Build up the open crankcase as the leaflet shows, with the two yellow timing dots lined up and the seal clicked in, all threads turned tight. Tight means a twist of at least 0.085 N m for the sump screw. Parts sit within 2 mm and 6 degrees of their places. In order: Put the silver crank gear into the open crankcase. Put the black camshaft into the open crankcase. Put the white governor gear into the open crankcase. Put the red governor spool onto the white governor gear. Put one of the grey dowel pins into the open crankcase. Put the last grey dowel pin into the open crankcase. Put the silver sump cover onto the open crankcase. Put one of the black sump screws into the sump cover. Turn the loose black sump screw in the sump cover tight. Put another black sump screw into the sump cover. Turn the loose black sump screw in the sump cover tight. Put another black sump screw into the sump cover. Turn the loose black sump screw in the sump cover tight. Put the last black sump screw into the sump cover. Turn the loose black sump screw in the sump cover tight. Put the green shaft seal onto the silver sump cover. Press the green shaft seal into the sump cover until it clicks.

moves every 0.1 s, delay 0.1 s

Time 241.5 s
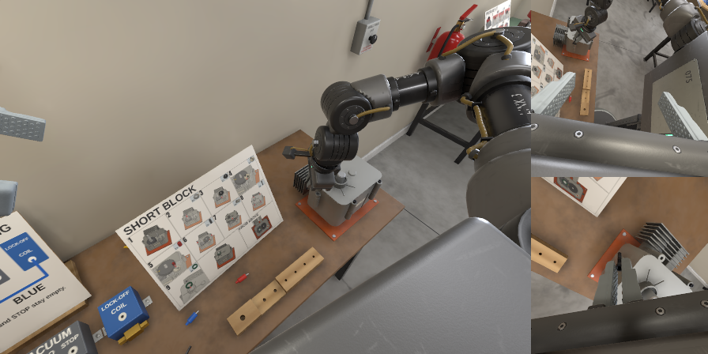C550 R535643367493596527490472595008e595552351 L456537285578556526547474416110e358538246

R520501547486472492500
R518507538486477494500
R512509525491485496500
R507510513495492498500
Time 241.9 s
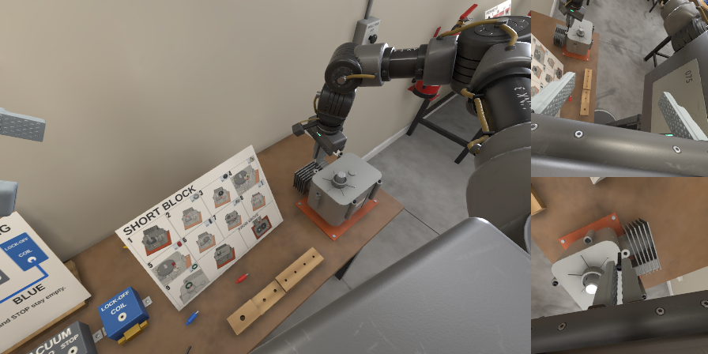C550 R543643386498600505449494586008e591550352 L456537285578557526547474416110e357538245

R503506505
R501502501500499499500
hold
hold
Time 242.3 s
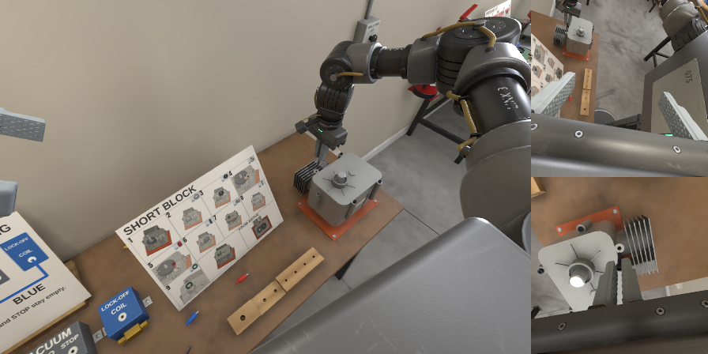C550 R545646390499600500442499582008e587551354 L456537285578557526547474416110e358538245

R500500500
hold
R500500500500498500500
R500502500500494500500
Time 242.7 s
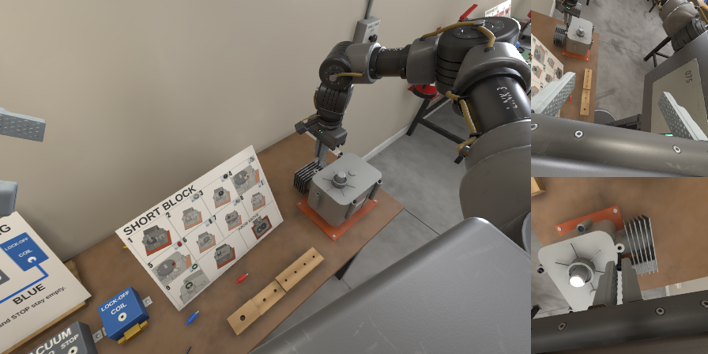C550 R545646390500600500442500582008e587551354 L456537285578556526547474416110e358538245

R500506500500490500500
R500510500500487500500
R499512500500488501500
R499512500
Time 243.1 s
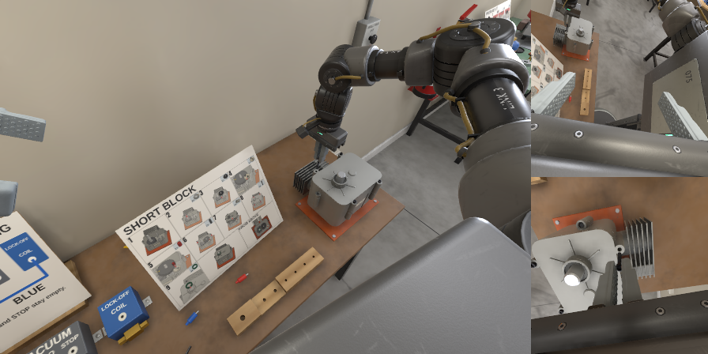C550 R545648390500600500432500573008e586552355 L456537285578557526547474416110e358538245

R501512499
R501513499500500500500
R500516500
R500518500
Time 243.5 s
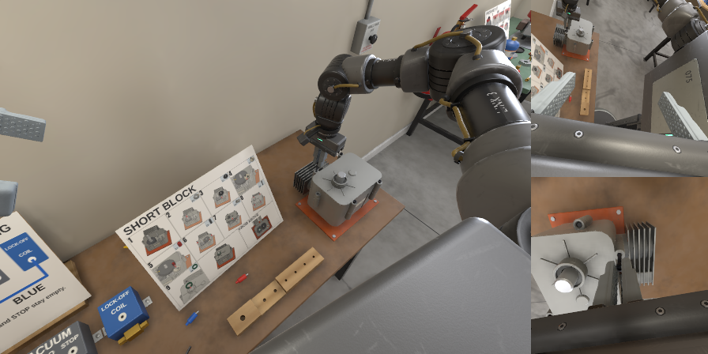C550 R545654390499600500428499569008e585555355 L456537285578557526547474416110e358538245

R500516500
R500512500
R499507500
hold
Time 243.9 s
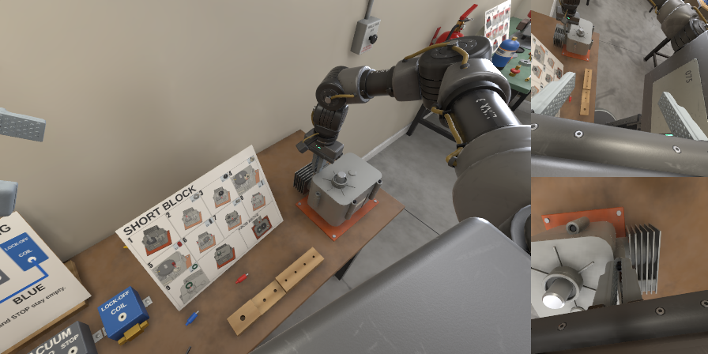C550 R545660390499600500428499569008e584559355 L456537285578557526547474416110e358538245

hold
hold
R500501500499525500500
R500501500499550500500e502506499
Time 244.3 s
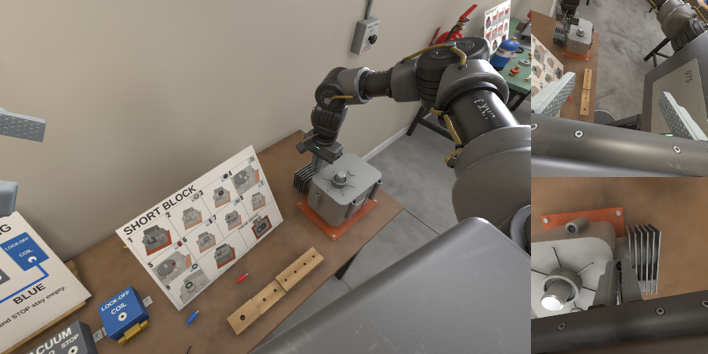C550 R544661390499600500428499569008e583559355 L456537285578556526547474416110e358538246

R500500500499560500500
R500500500500559500500
R500500500500560500500
R500500500500560500500
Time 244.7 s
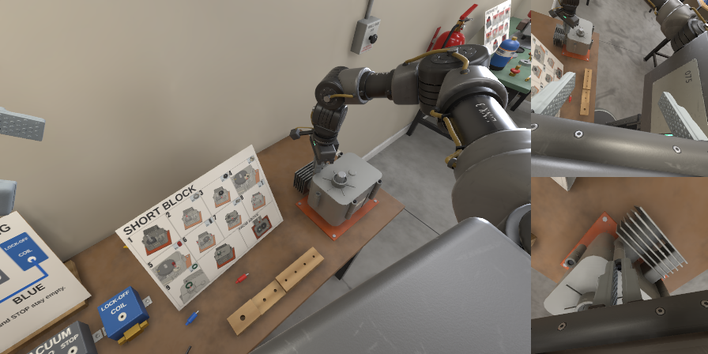C550 R544660390499600500500500600008e585562354 L456537285578557526547474416110e358538245

R500500500499560500500
R500500500499559500500
R500501500500560500500
R500501500500560500500
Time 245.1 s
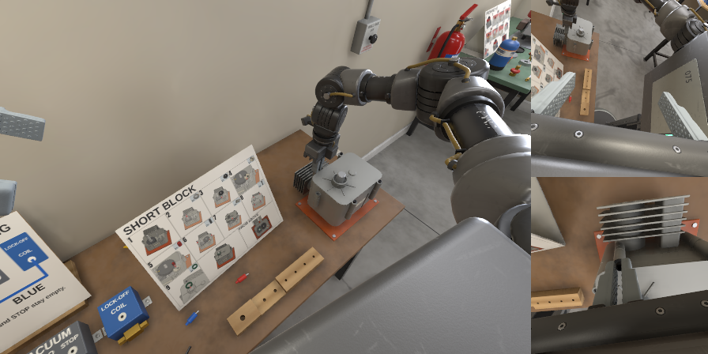C550 R544660390500600500578500562008e585566353 L456537285578557526547474416110e358538245

R500501500500559500500e500506499
R500501500499560500500
R500501499499560500500e500504499
R500501499500560500500e500502500
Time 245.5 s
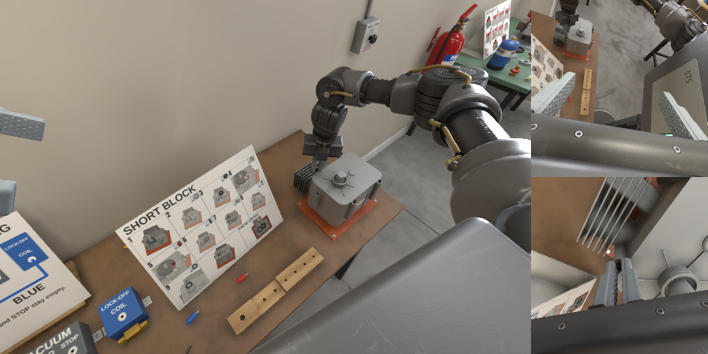C550 R545660391500600500598500478008e586570353 L456537285578557526547474416110e358538245

R500501499500559500500e501498500
R500501499499559500500
R500501499499560500500e499502500
R500501499499560501500e501499500
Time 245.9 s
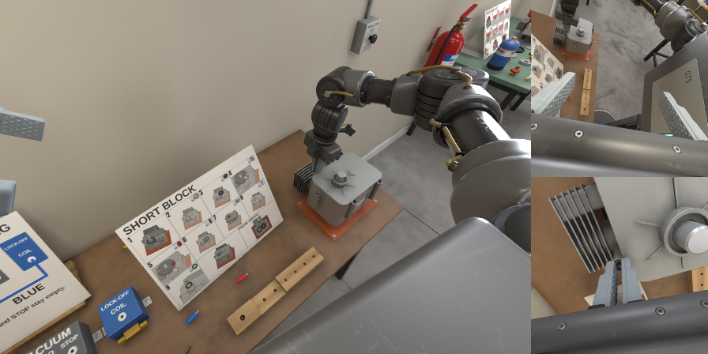C550 R545660390500600500544500410008e586570353 L456537285578557526547474416110e358538245

R499501500499560501500
R499501500499559500500e499500500
R499501500499560500500
R499501500499560500500e499501500
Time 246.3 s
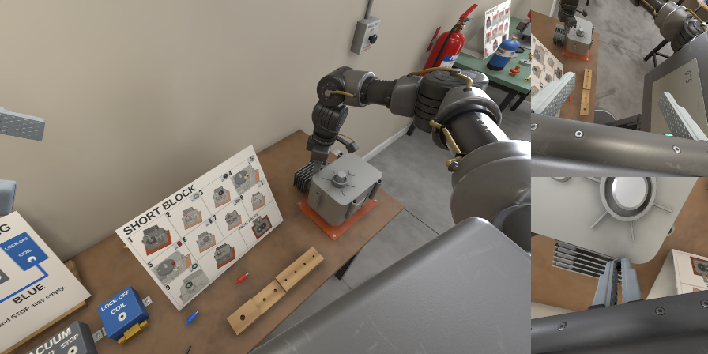C550 R545660390500600500457500410008e586570353 L456537285578557526547474416110e357538246

R499501500500559500500e500499500
R499501500500560500500
R500501500499560500500
R500501500499556500510
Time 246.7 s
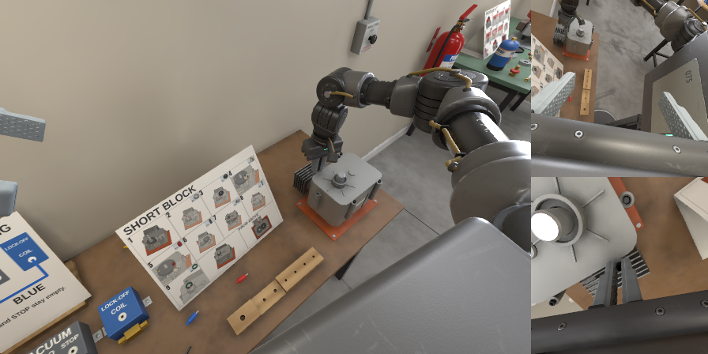C550 R545661390500600500403500478008e586571352 L456537285578556526547474416110e358538245

R500501500500535500500
hold
R500501500500502501500
R500500500500496501500
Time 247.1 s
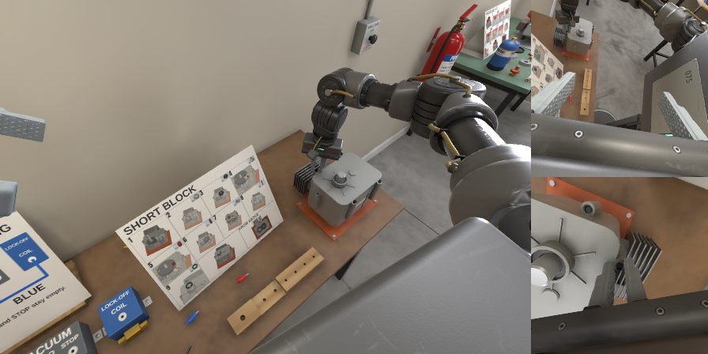C550 R545661390500600500405500530018e586574352 L456537285578556526547474416110e358538245

R500499500500475500500e499494502
R500499500500452500500
R500499500501442500500
R500500500501441500500
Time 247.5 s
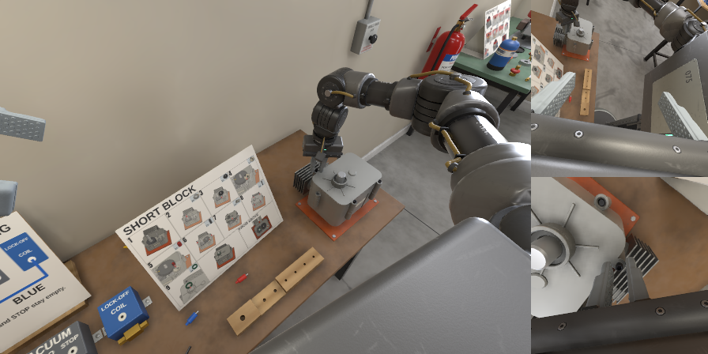C550 R544661390499600499400499494018e586572352 L456537285578557526547474416110e357538245

R500500500501440500500e497490504
R500500500500439500500
R500499500500440500500
R500500500501441500500
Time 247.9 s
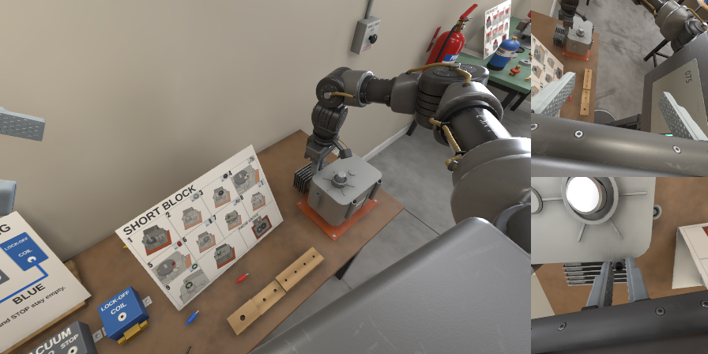C550 R544661390499600499443499418018e586568353 L456537285578557526547474416110e358538245

R500500500501440500500
R500500500501441500500e498489502
R500499500500440500500
R500499500500440500500
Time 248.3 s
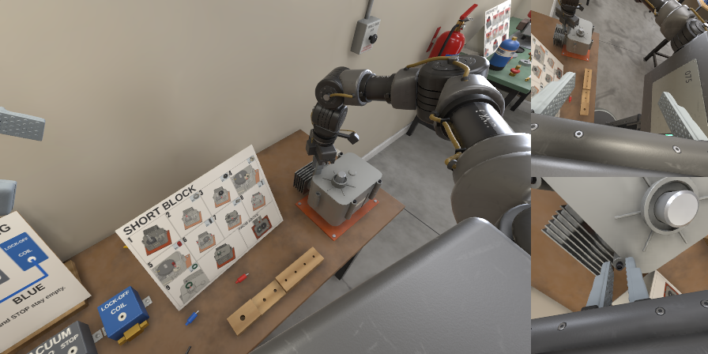C550 R545661390500600500528500404018e585564354 L456537285578557526547474416110e358538245

R500500500501440500500
R500500499501440500500
R500500500501440500500e495488503
R500500500500439500500
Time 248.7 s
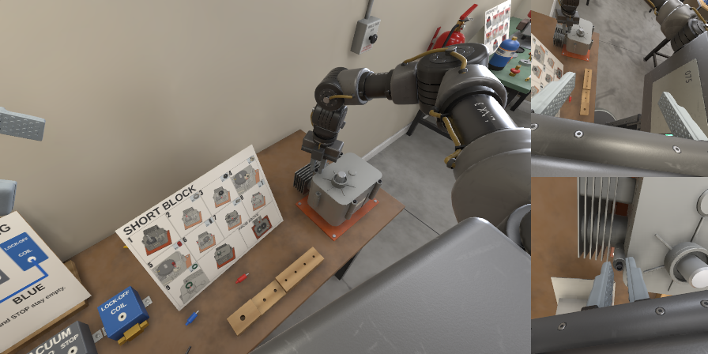C550 R545661390500600500592500461018e584561355 L456537285578556526547474416110e358538245

R500499500500441500500
R500499500501440500500
R500500499501440500500
R500500500500440501500e498497502
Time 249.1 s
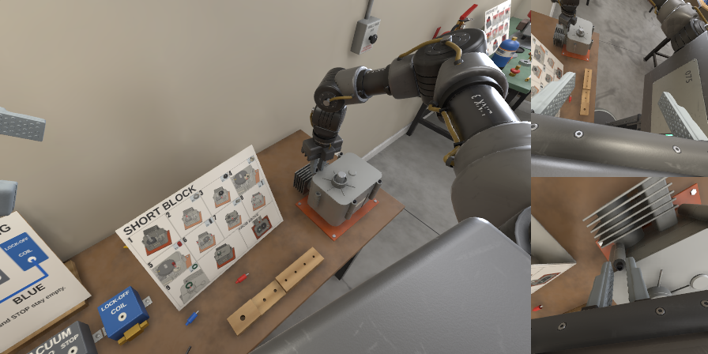C550 R545661390500600500588500548018e582556356 L456537285578556526547474416110e358538245

R500500500500440500500e500501500
R500500500501440500500
R500500500500441500500e499500500
R500499500500445500482
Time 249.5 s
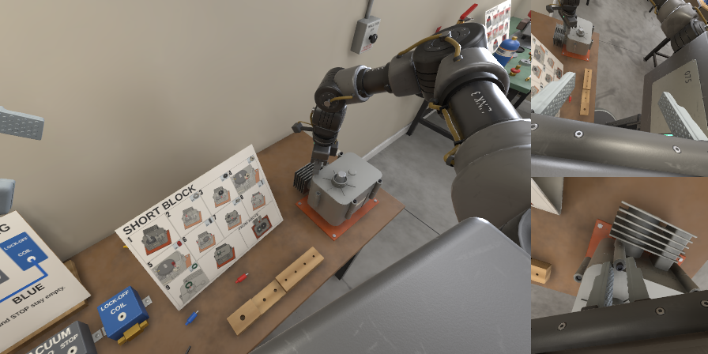C550 R544660390500600500516500599018e581554356 L456536285578557526547474416110e358537245

R500500499500465500500
R500500499500487500500
R500500500500498500500
hold
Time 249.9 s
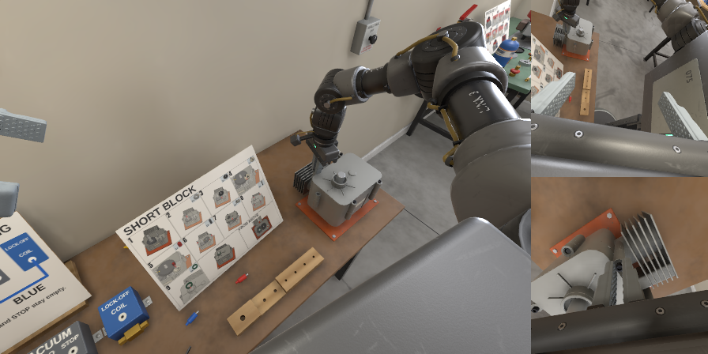C550 R544661390500600500464500593009e580554356 L456537285578556526547474416110e358538245

hold
R500500500500504500500
R500500500500525500500
R500500500500548500500
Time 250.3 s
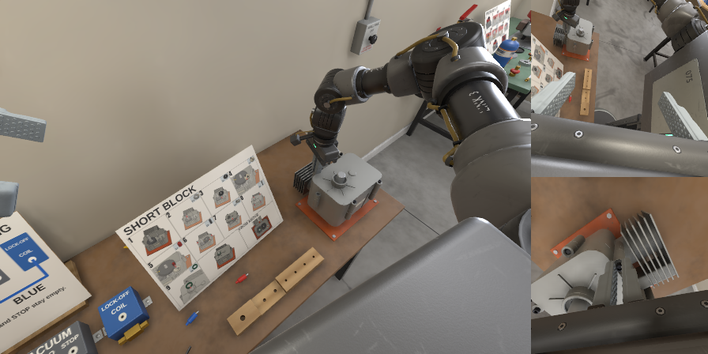C550 R544661390500600500470500595009e580554356 L456537285578556526547474416110e358538245

R500500500500558500500
R500500500500560500500
R500500499499560500500
R500500499499559501500
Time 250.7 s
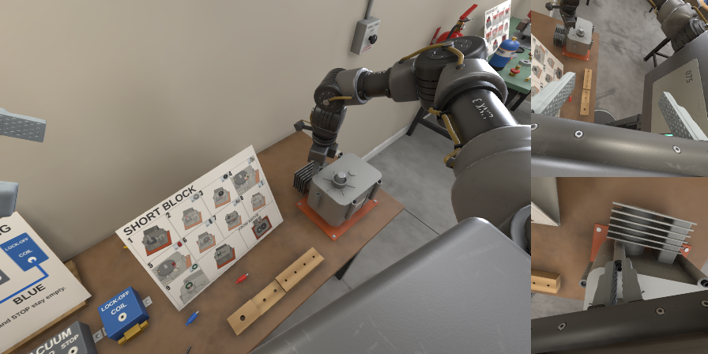C550 R544661390500600500553500585009e583559355 L456537285578557526547474416110e357538245

R500500499500559500500e504507498
R500500499500560500500
R500500499499560500500
R500500499499559500500
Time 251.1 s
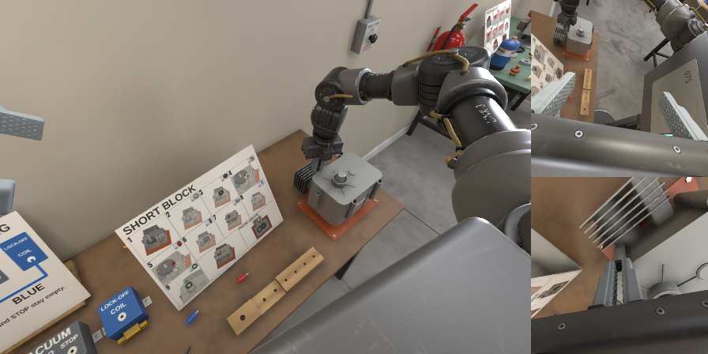C550 R545661390500600500599500511008e585562354 L456536285578557526547474416110e358537245

R500500499499559500500
R500500499499560500500
R499500499500559500500e500506499
R499500499500559500500
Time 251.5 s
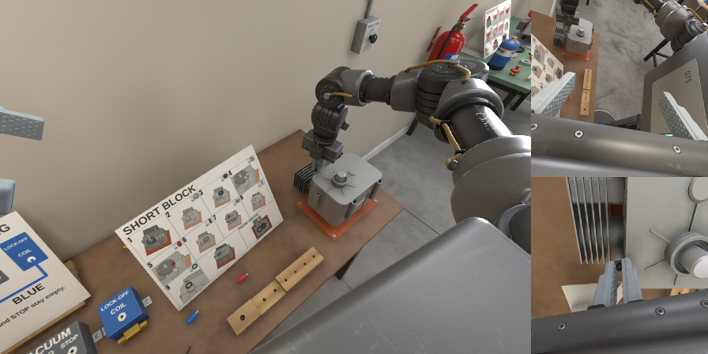C550 R545661390500600500571500430008e585567353 L456536285578557526547474416110e358537245

R499500499499560500500
R499500499499560501500
R499500499499560501500e502503499
R499500500499560500500
